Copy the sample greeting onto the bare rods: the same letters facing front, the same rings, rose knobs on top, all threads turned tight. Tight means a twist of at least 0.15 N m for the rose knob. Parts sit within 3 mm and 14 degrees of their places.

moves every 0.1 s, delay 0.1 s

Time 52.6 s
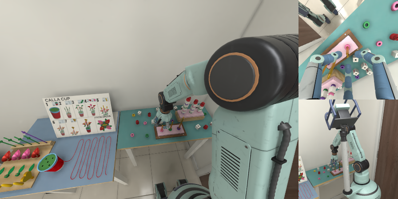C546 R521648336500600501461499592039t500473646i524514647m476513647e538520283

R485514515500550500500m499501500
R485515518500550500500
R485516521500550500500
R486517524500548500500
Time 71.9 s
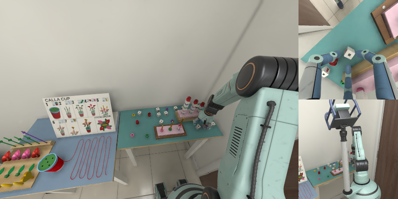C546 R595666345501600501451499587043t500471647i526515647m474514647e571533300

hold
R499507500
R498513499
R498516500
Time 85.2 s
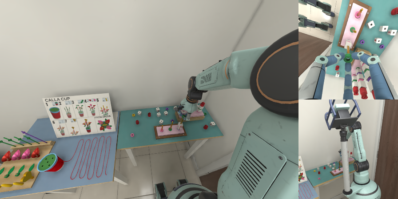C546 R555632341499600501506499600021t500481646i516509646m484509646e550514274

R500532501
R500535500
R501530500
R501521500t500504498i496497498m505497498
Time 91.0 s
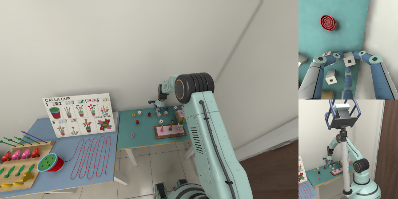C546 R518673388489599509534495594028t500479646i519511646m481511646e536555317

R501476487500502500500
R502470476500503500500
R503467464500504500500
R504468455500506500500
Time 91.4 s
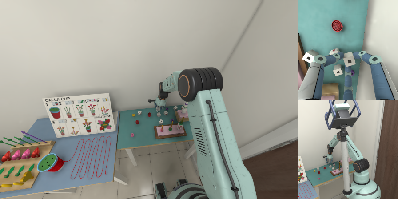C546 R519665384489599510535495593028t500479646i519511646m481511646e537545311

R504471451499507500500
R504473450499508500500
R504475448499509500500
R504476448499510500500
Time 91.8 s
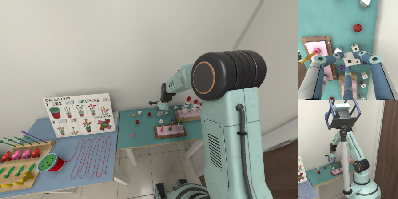C546 R520652365490599511544494590028t500479646i519511646m481511646e539527295

R503477451499510500500
R502480457499509500500
R501485471499507500500
R501490483499506500500
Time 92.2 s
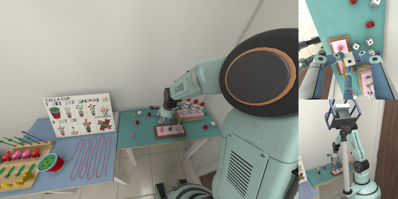C546 R522641341491599513557494582028t500479646i519511646m481511646e542515276

R500495492
hold
hold
Rm505496498
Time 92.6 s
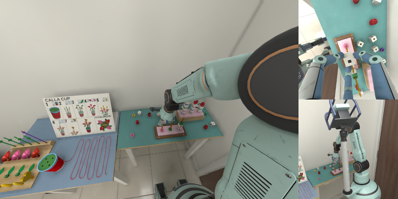C546 R522638336492599513562495579028t500479646i519511646m481511646e543513271

hold
hold
hold
R499508500
R499515500
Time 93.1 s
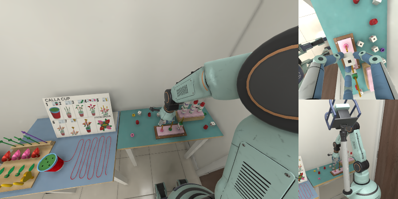C546 R522638336492599513561495579028t500479646i519511646m481511646e543513271

R499519500
R500518500
R500515500
R500513500
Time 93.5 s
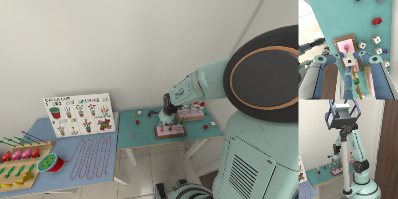C546 R522645336492599513562495579028t500479646i519511646m481511646e541516276

R500516500
R500522500
R500529500
R500532500
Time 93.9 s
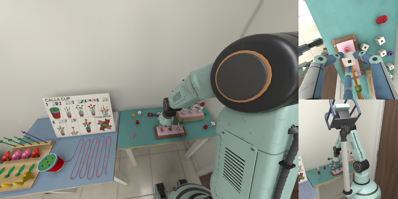C546 R522653336492599513561495579028t500479646i519511646m481511646e540519283

R500526500
R500517500t500503498i496497498m504497498
R500509500t500501500i499499500m501499500
Rt500499500i501501500m499501500
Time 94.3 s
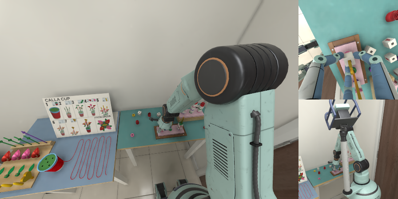C546 R522663336492599512561495579028t500479646i519511646m481511646e537525291

Rt500497500i503502500m497502500
Rt500495500i504503500m496503500
Ri504502500
Rt500497500
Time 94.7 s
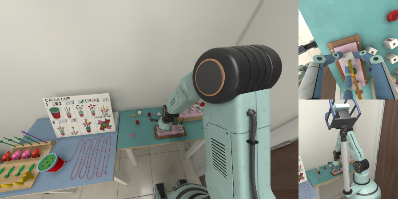C546 R522665336492599513562495579034t500475646i522513646m478513647e537525292

hold
Rt500499500m499500500
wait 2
R500491500
R500479500
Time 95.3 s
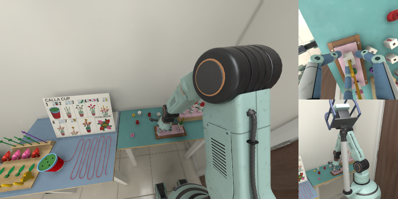C546 R522664336492599513562495579040t500472646i524514647m476514647e537525292

R500465500
R501454501t500501500i499499500m502499499
R505451507500499500500i499500500m501500500
R511452516500498499500
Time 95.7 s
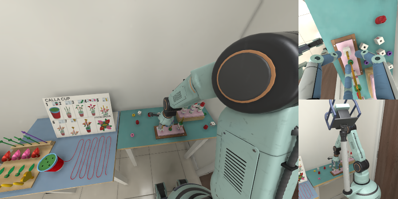C546 R522648337492599513561495579039t500472646i524514646m476513646e540518281

R517454528499497498500
R523458536500497496500
R528463543500497496500t500499500
R530469547500496496500
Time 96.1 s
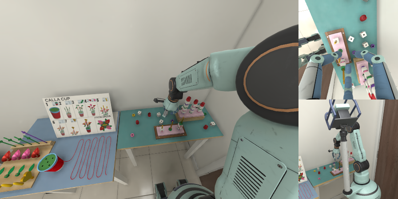C546 R530628349495599513558492581039t500473646i523514646m476514647e544514273

R531479549500495495500
R532488551501495495500
R532503550501496495500
R530517547501496495500
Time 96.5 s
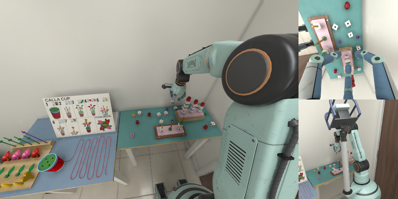C546 R544620371500599512551489585039t500472646i523514646m476514647e547519284

R526533541501496496500
R521547534501497497500
R515556525501498497500
R510562517501498498500
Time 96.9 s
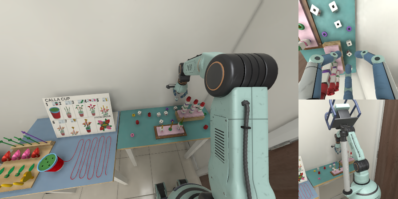C546 R555636388505599512546487588039t500472646i523514646m476514647e549532301

R506561510
R503555505501499499500
R500543502
R499529500
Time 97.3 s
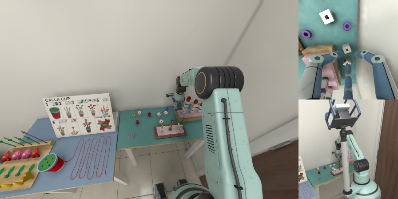C546 R558660392506599512544486589039t500472646i523514646m476514647e551546313

R499515499
hold
hold
R500500500
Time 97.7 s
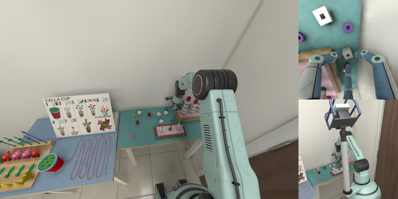C546 R558666392506599513544486589039t500472646i523514646m476514647e551550316

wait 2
R501506500500501500500
R501512500
R501516501
R501516501501500499500
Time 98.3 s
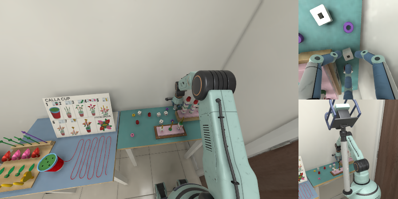C546 R558668392507599513545486588039t500472646i523514646m476514647e551552317

R500511500
hold
hold
Rt500505500i495497500m506497500
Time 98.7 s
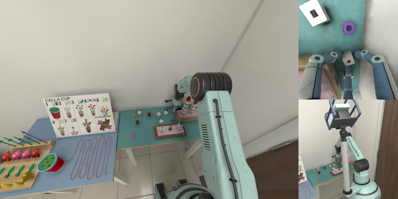C546 R558673392507599514545484588039t500472646i523514646m476514647e551554318

Rt500511500i490494500m511494500
Rt500511500i490494500m511493500
Rt500507500m502498499
Rt500502498i497498497m505496496
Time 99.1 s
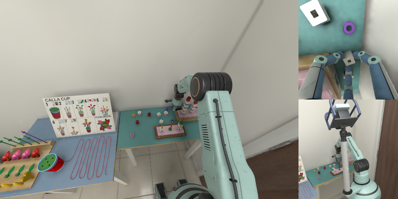C546 R558672392507599514545484588027t500478648i518511648m482512649e551554318

Rt500504497i495497496m507494495
Rt500502497i498498497m506495496
Rt500503498m504496498
hold
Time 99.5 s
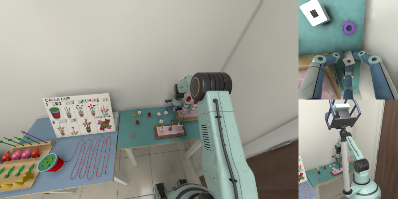C546 R558673392507599514545484588028t500477647i518510646m482511647e550554318

hold
R500491500
R500480500
R500465498
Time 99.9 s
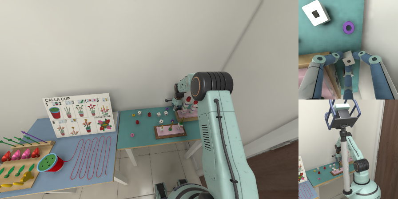C546 R558670392507599514545484588028t500477646i518510646m482511647e550553318

R500454497
R498445495499501501500
R497442492499502501500t500505498i496499499m505496498
R495440487500502500500m505495497
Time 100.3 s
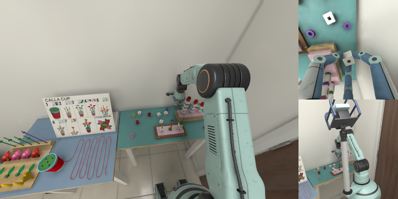C546 R558649390507599514546485588028t500477646i518510646m482511647e550543311

R493441482500502500500t500506498i496498498
R491444477499503500500t500505498
R489448471499504500500
R486456463499505500500
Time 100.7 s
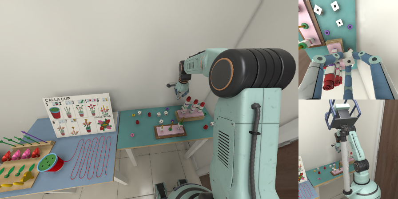C546 R555627383507599514548485586027t500477646i518510646m482511646e549528297

R484464456499506500500
R481475450499507500500
R479489447499508500500
R479505446499508500500
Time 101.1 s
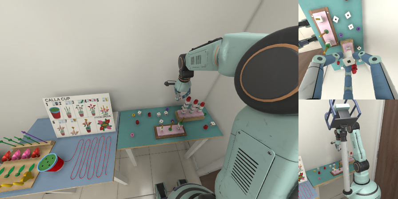C546 R547611362508599513557485581027t500477646i518510646m482511646e547516277

R480519449499507500500
R484531458499506500500
R488537469499504500500
R493532483499502501500
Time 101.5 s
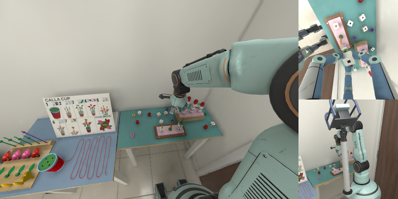C546 R539620342510599512565485575027t500477646i518510646m482511646e546510264

R497522493
R499512498
R500504499500500500500
hold
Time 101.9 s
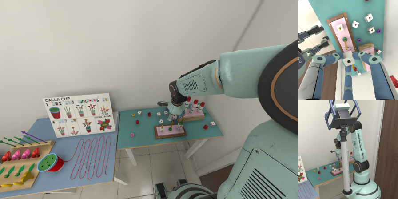C546 R538629338509599511566486574027t500477646i518510646m482511646e545511266

hold
Rt500506498i497498499
hold
hold
R500508501498501500500
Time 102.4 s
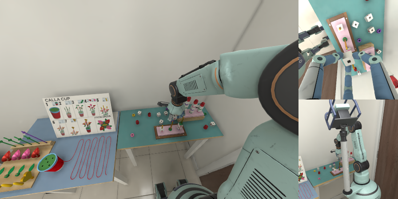C546 R538628338509599511566485574027t500477646i518510646m482511646e545511266

R501516502497501501500
R501520502
R500519501
R500518499
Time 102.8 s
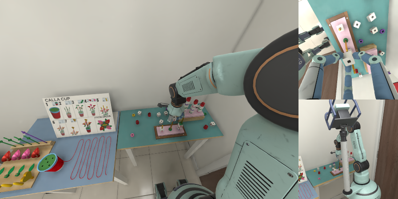C546 R538634339509599508566488574027t500477646i518510646m482511646e544513271

R500517499
R500524500
R500533501
R500540500
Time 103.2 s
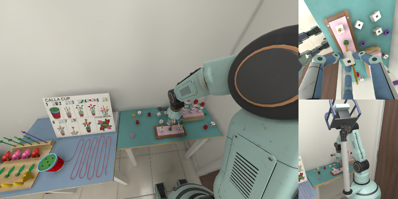C546 R538643339509599508566488574027t500477646i518510646m482511646e543516278

R500541499
R500535500
R500525500t500504498i498498499m504496498
R500514499500500500500t500501500i499499500m501499500
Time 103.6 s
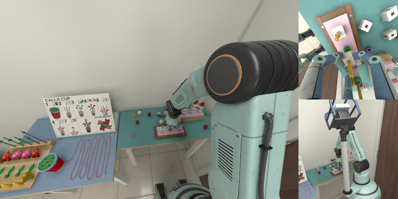C546 R538660339509599508566488574027t500477646i518510646m482511646e541523290

Rt500499500i501501500m499501500
Rt500497500i503502500m497502500
Rt500496500i504503500m496502500
hold
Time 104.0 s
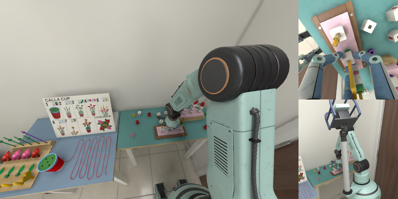C546 R538663338509599508566488574031t500475646i519511646m480512647e540525292

Ri503502500m497502500
Ri503501500m498501500
hold
hold
R500490501t500499500
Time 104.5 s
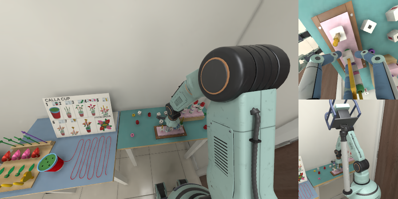C546 R538663338509599508566488574039t500472647i524514646m476514647e540525292

R500478501
R500462500
R500450500
R500453500
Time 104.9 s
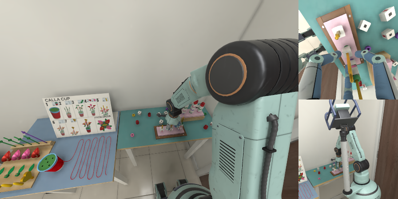C546 R538654339509599508566488574040t500472647i524514646m476514647e542520285

R499463502t500499500i501501501m499501500
R494482511499503501500
R489499521498506502500
R484516532498509503500
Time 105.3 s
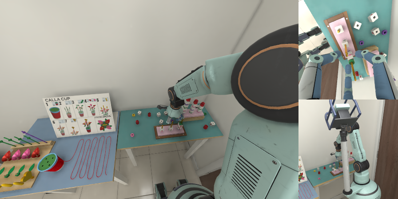C546 R537638341508599508568489573042t500471647i525515647m475515647e543515276

R479528541498512503500
R476536545498513503500
R476539544499513504500
R478539542499512504500
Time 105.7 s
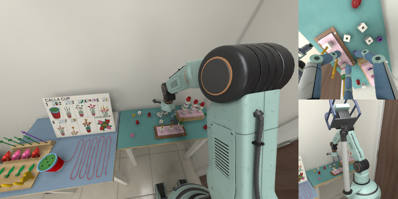C546 R530646354505600504577494563043t500471647i525515647m475515647e539527294

R480536538499511503500
R485528529499509503500
R490519519500506502500
R496509509
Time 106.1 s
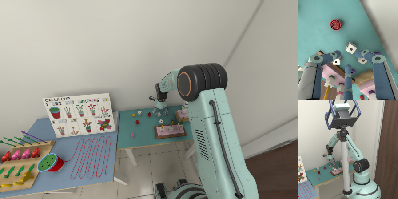C546 R521662371501600500587499549043t500471647i526515647m475515647e534544309

hold
hold
R500500500
hold
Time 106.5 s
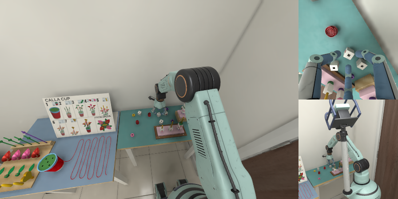C546 R519665375500600500589500545043t500471647i525515647m475515647e534546311

hold
R500506500
R501513500501500500500
R501517500
R500517500
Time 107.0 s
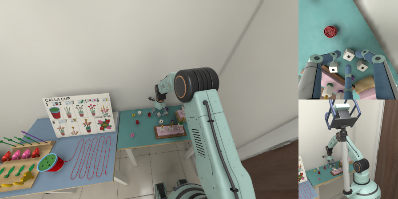C546 R519668375500600501589500546043t500471647i525515647m475515647e533548312

R500511500
hold
hold
Rt500506500i494496500m505496500
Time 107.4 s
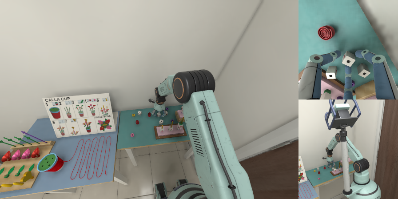C546 R519673375500600501589500545043t500471647i525515647m475515647e533550314

Rt500512500i489493500m511493500
Rt500512500i489493500
Rt500511500m510494499
Rt500500499i495498497m504499497
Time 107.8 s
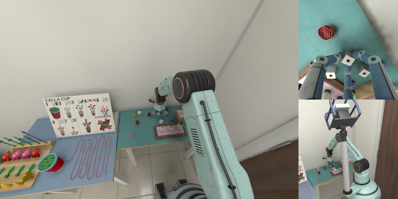C546 R519673375500600501589500545026t500481647i519510648m481510648e533550314

Rt500501497i492497495m507497495
hold
Ri493498496m506498497
hold
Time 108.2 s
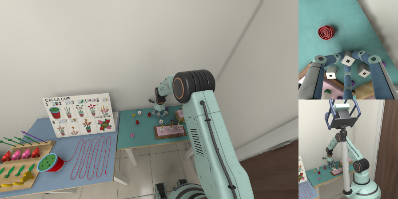C546 R519673375500600501589500545026t500480646i519509647m481509646e533550314

Ri494499498
hold
R500499500i494498498
R500493500
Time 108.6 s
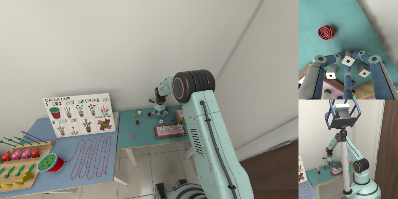C546 R519673375500600501589500545026t500480645i519510647m481509646e533550314

R502484498500498500500
R509475492500491500500m507499498
R516468485500485500500
R522463480500479500500
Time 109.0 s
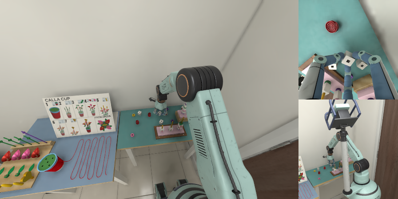C546 R521667373500600501586500551026t500480645i519510647m481510646e535545311

R526461476500475500500
R527460475499473500500
R528462474499473500500
R528463474499473500500
